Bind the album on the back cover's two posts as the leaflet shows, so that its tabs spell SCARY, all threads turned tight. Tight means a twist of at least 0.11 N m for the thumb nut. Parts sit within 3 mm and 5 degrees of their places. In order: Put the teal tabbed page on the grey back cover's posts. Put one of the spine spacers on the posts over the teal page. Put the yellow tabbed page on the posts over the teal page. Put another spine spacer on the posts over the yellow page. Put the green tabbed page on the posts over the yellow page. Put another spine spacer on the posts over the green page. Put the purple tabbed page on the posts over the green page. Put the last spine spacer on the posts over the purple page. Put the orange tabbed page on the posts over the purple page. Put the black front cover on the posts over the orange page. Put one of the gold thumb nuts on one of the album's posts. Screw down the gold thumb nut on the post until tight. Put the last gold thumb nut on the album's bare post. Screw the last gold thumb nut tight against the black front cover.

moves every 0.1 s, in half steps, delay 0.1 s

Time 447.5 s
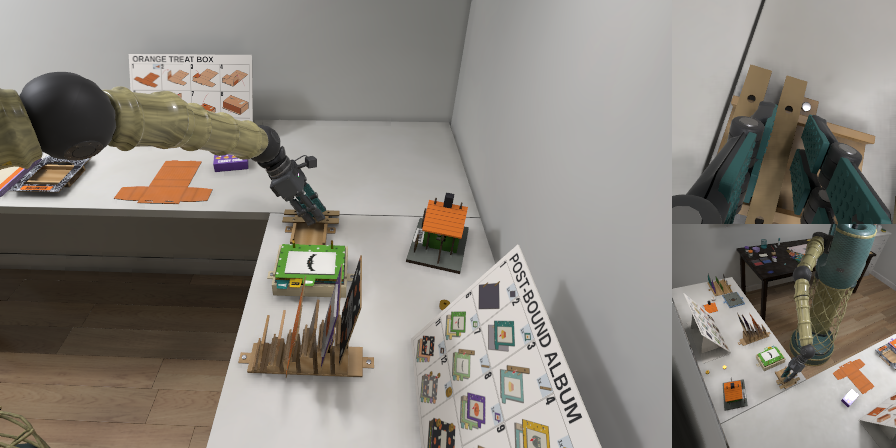C539 R486680480550587498495501400024e411570388

hold
hold
hold
hold
hold
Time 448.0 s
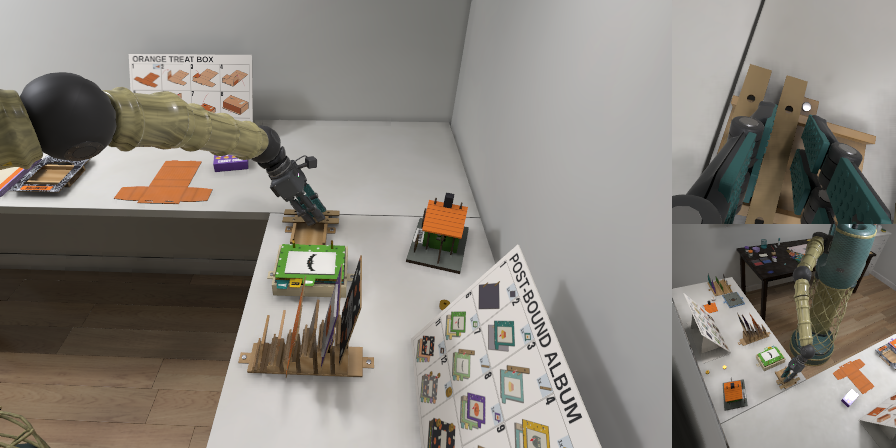C539 R486680480550587498495501400024e411570388

hold
R500502500
R499504498500500500488
R499504498
hold
hold
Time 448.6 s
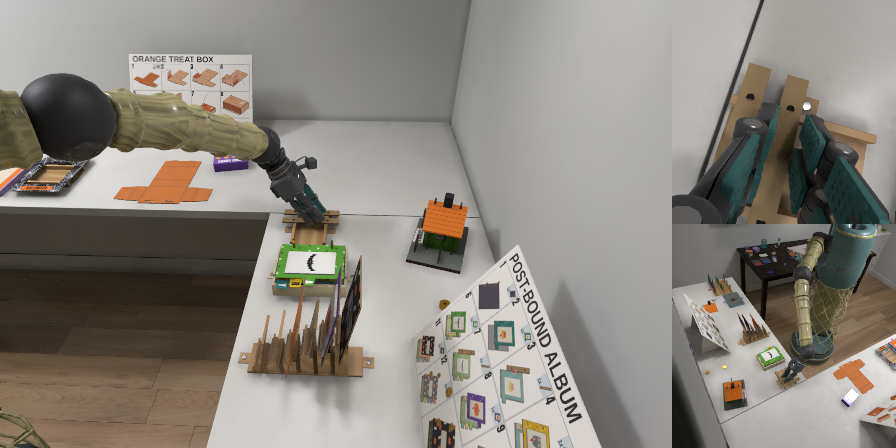C539 R486681480550587498495501400019e411571388

hold
hold
R502472499500500500490
R502442493
R504424468
R503434439
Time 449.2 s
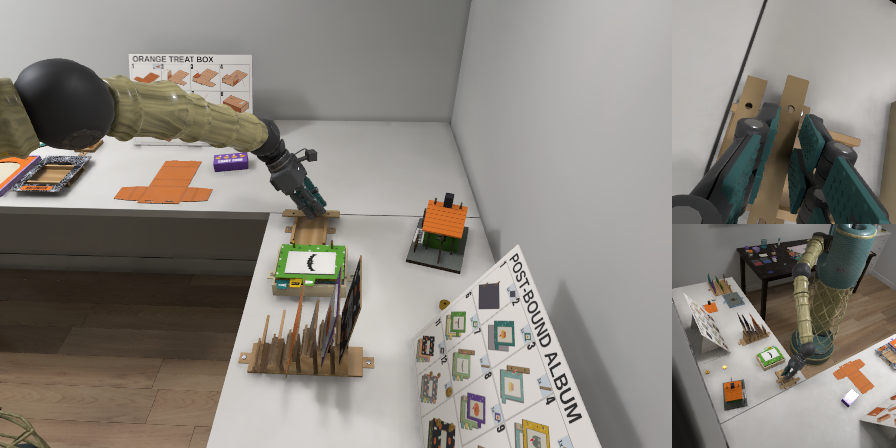C539 R486671478550587498495501400019e414561384

R508452414
R510474401
R511484403
R509486416
R506494431
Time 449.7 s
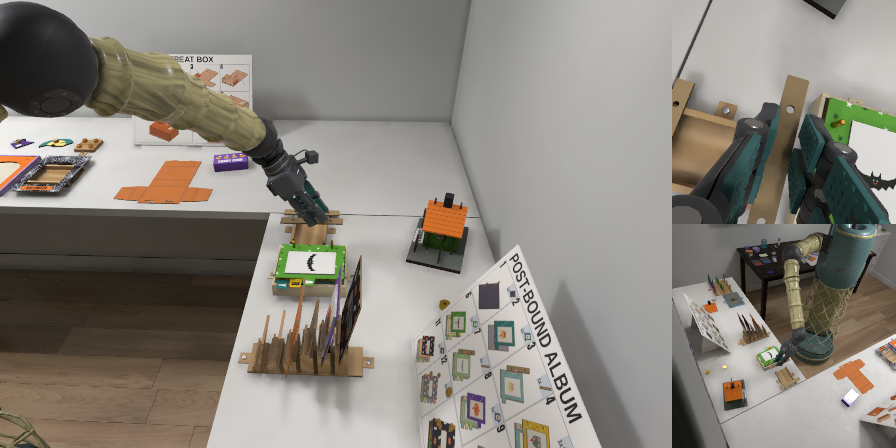C539 R489663454550587499495501400019e422543365

R504504446
R503510463
R500510476
R498506489
hold
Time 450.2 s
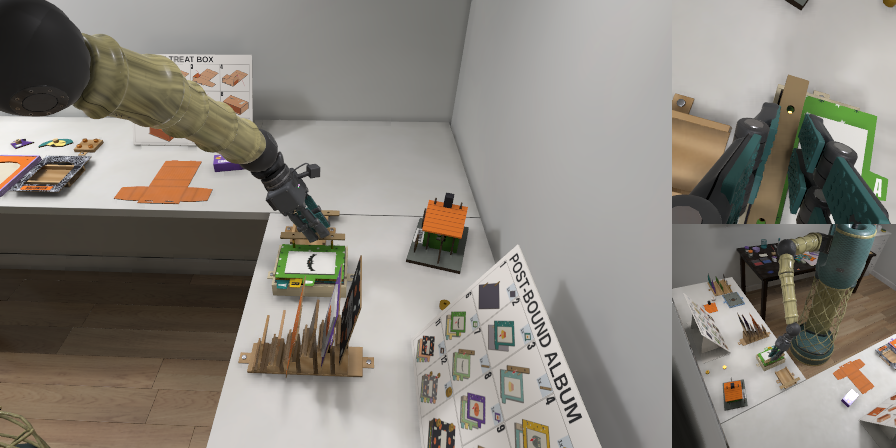C539 R489665445550587498495501400019e425540359

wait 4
R498498501
hold
hold
hold
R498502501
R498506501
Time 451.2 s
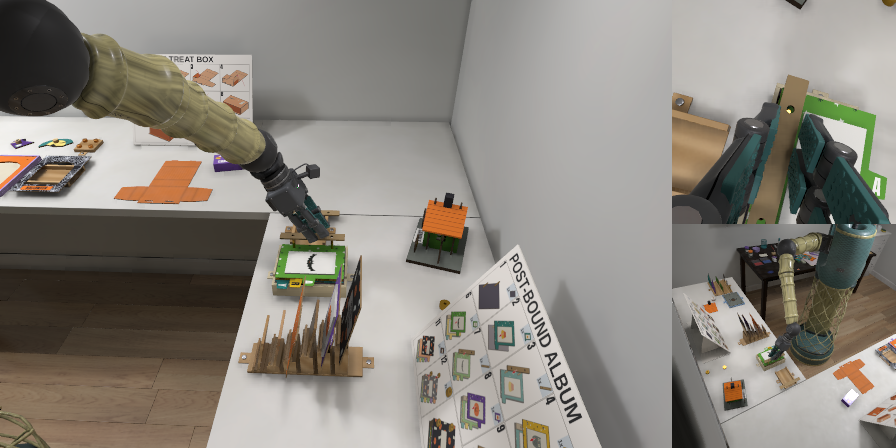C539 R489665445550587498495501400019e425540359

R500508500
R500508500
R500508500
R500506500
R500506500
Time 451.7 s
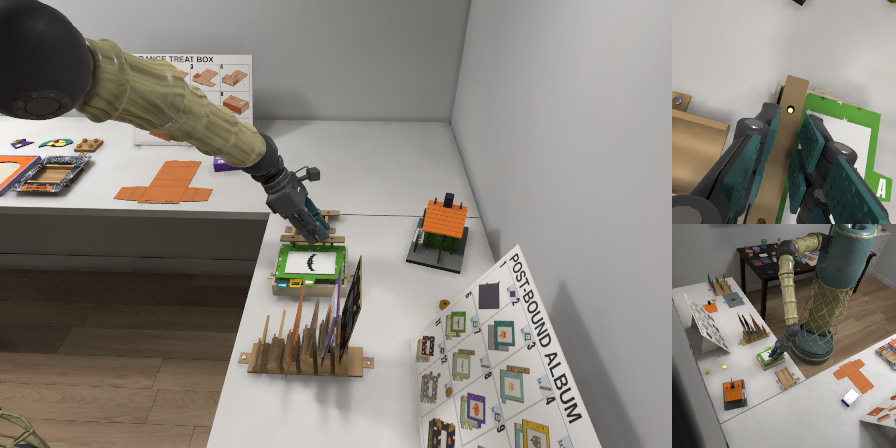C539 R489667445550587498495501400019e425542360

R498506501
R498506501
R500504500
R500504500
hold
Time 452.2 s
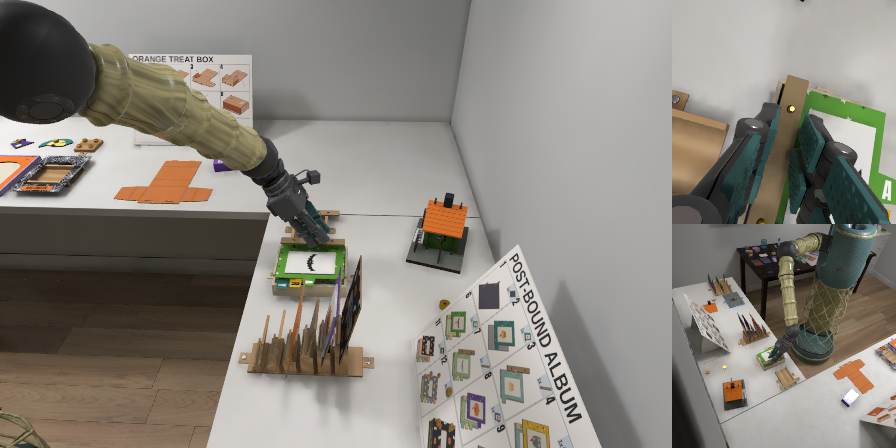C539 R489669445550587498495501400019e425543360

R498502501
R498504501
R497506500
R499508498
R500506500
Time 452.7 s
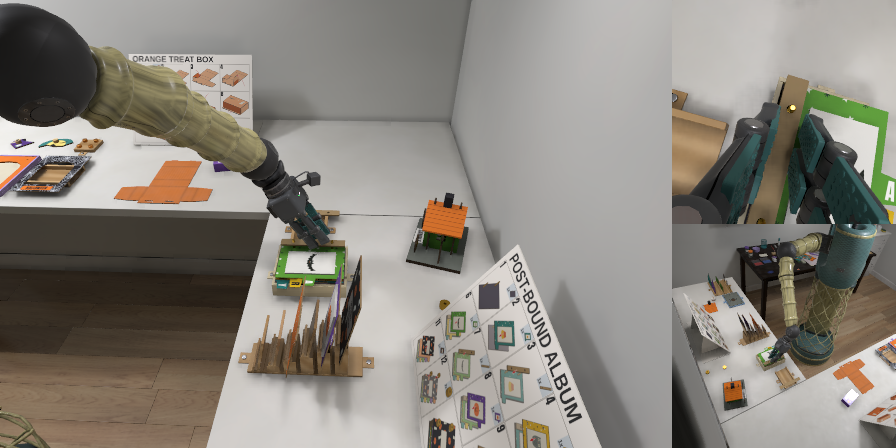C539 R489670445550587498495501400019e425544360

hold
hold
hold
R499500498501500502510
R500500500501500502507
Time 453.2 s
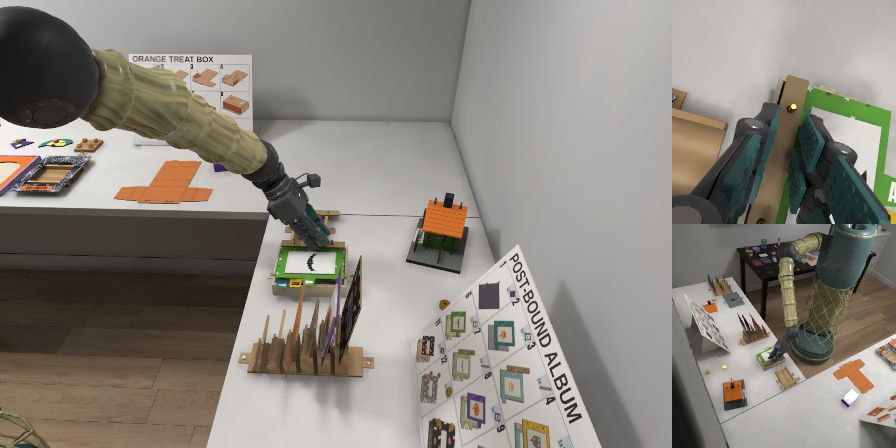C539 R489671445549587499495501400024e425544360

R500500500
hold
hold
hold
R499466498500500500540
R498430491500500500540
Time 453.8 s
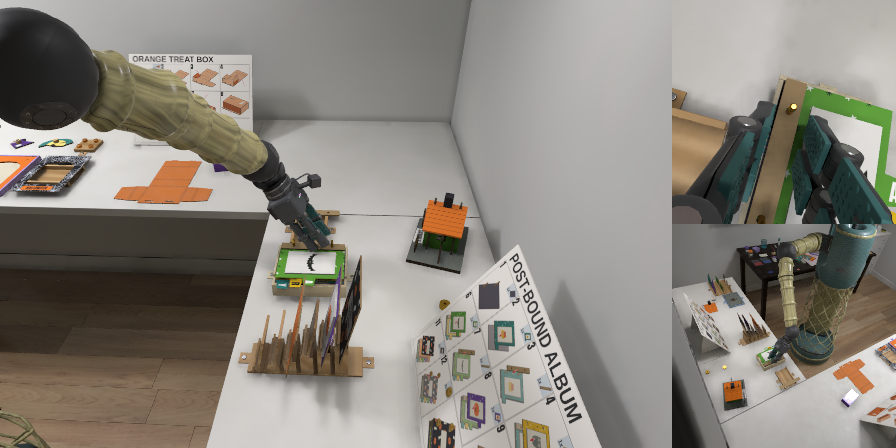C539 R489670445549587499495501400026e425543359

R501406467503494497540e502420448
R503406439505486496540e506410418
R509414416506480492540
R509428403508476488530
R507440404507478478500e495424399
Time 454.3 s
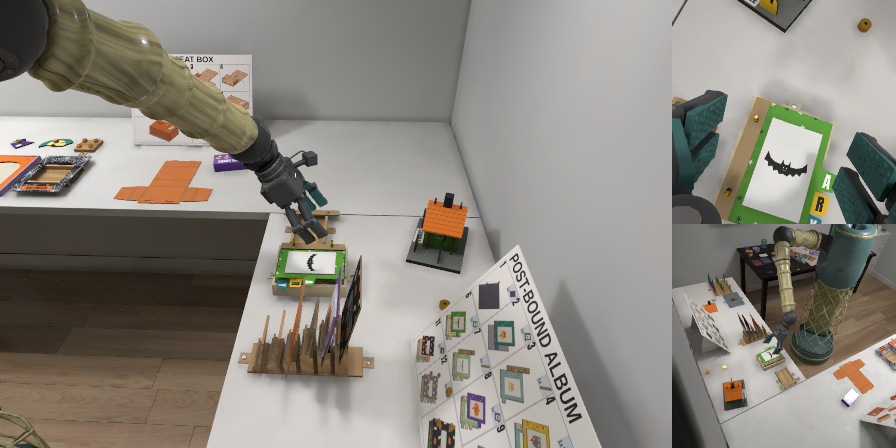C539 R490647431554584508506505400112e426521337

R502446411508482469500e491440407
R497454420508486464500e500470405
R494464429509490461500e510502404
R495468430507494457500
R493472416506504452500
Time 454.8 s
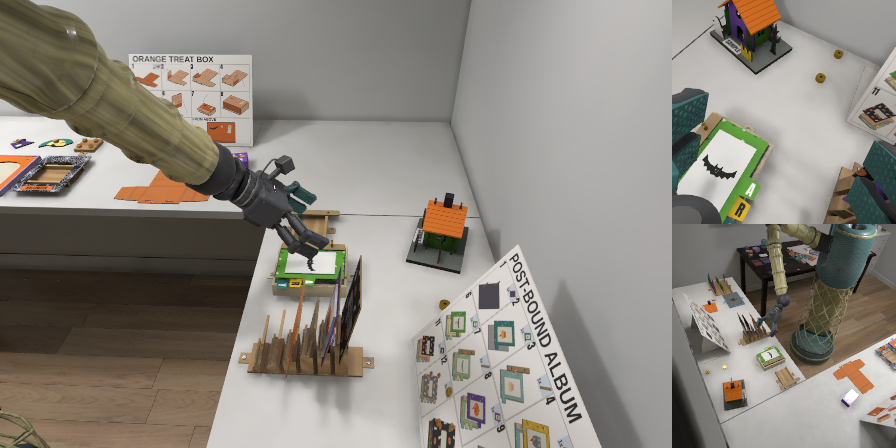C539 R490634409574563523523508403112e426514311

R489468401504516449500
R486472388499528450500
R489480386498538454500
R510498401497536466500e510526512
R534516426496530477500
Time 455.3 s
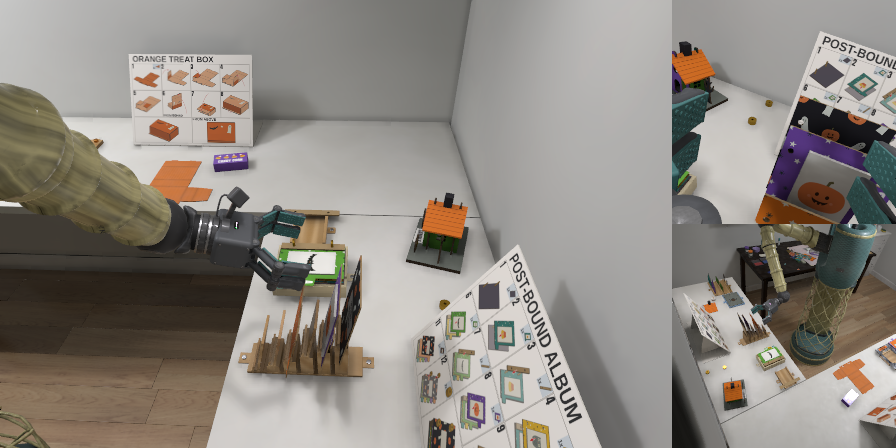C539 R487628381596527505505502400112e429521302

R550524457498518489500
R551526482
R541518496
R527510501
R514504501
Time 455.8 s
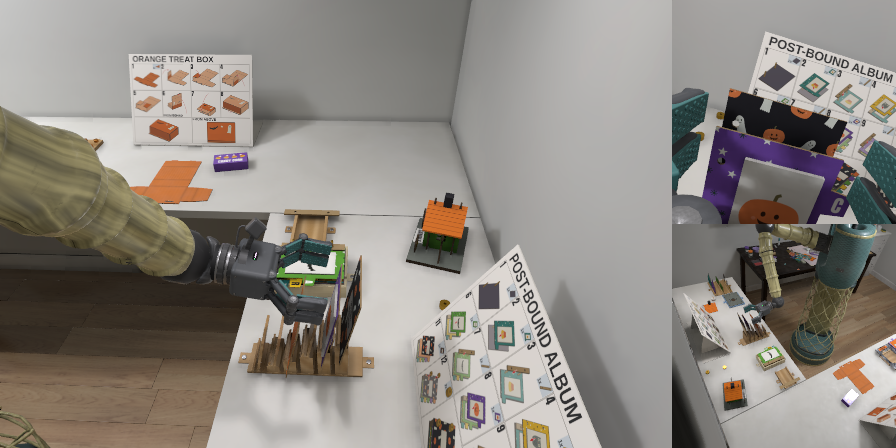C539 R499634373598520495495502400112e431527304

hold
hold
hold
hold
R503500500
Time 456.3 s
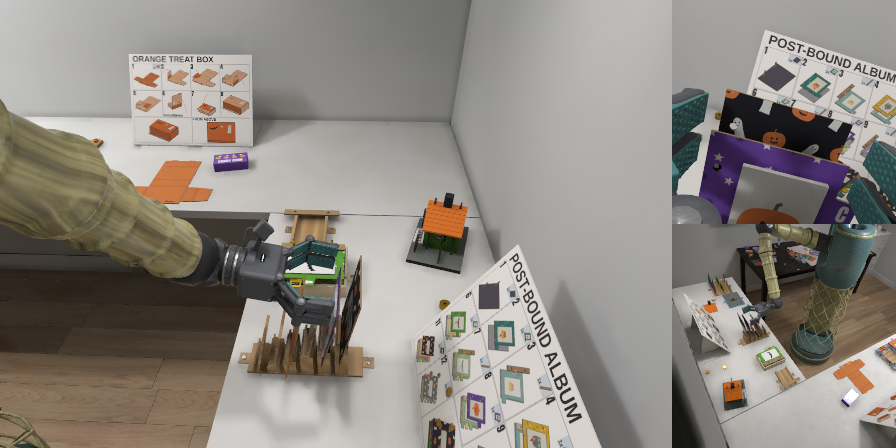C539 R500634373598520495495501400112e431527304

R507500499
R509502498
R509502498
R508502501
R507500502
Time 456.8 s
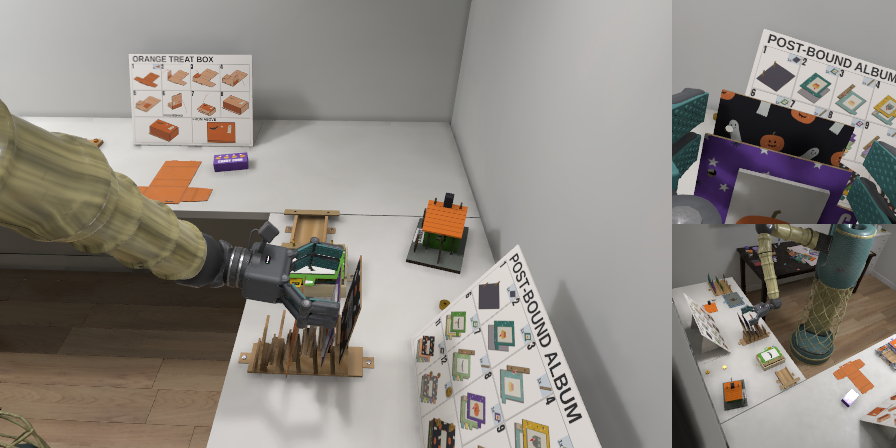C539 R503635373598520495495501400112e431528304

R506500500
R506500500
hold
hold
R498498501500500500491
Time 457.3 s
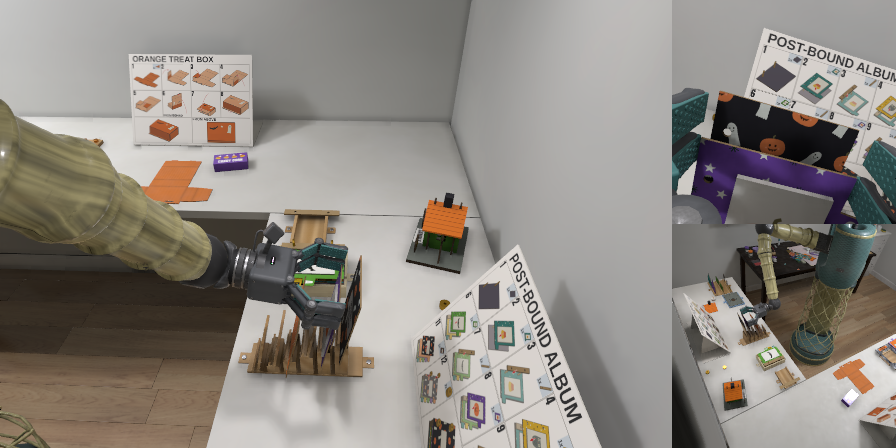C539 R504635373598520495495501400112e431528304

hold
hold
hold
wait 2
R506464500500500500490
R511428501e483452477
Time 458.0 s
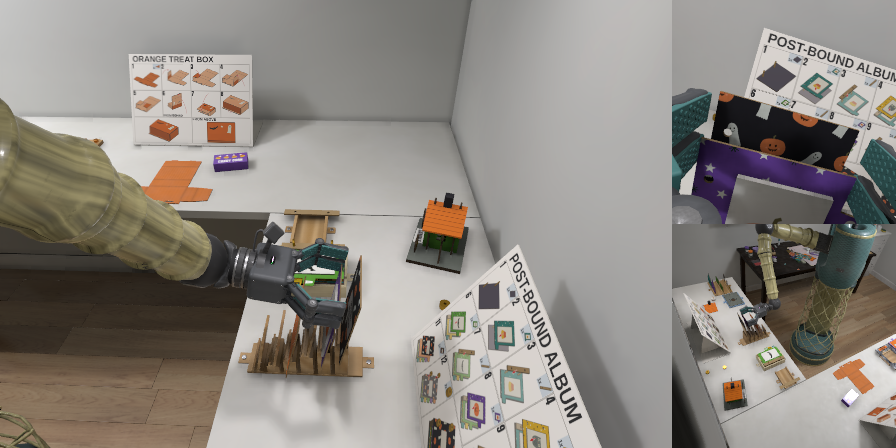C539 R504635373598521495495501400109e431527303

R515398505e476436473
R516386510e472434471
R521380524500502500500
R520394538500504506500
R513440560500506524500
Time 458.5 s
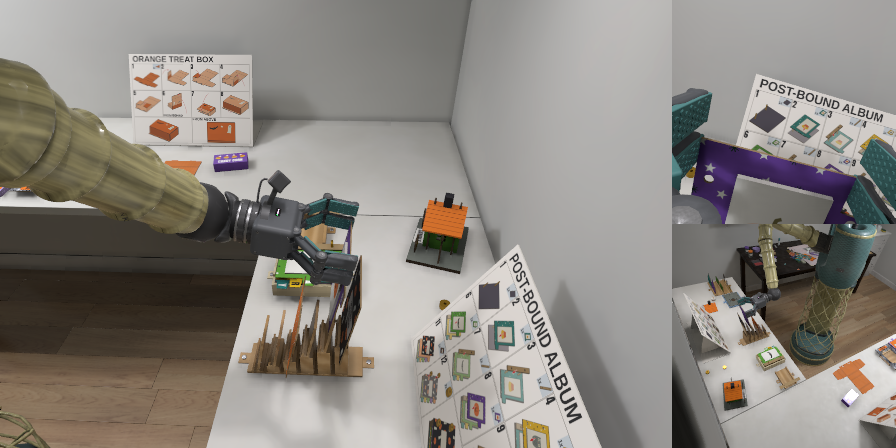C539 R509606376598521494494501400109e424510297

R500492579498508544500
R492534586499508554500
R488558587501506557500
R488578581503504558500
R493588580504502557500
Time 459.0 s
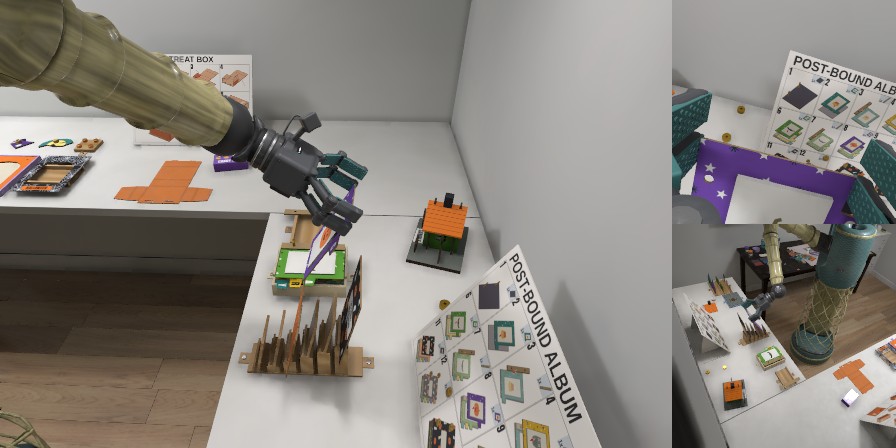C539 R509611397580559488488497401109e425510314

R494596579506498556500
R494600576506496556500
R494602569507496554500
R494602563509498556500
R493602559510496555500
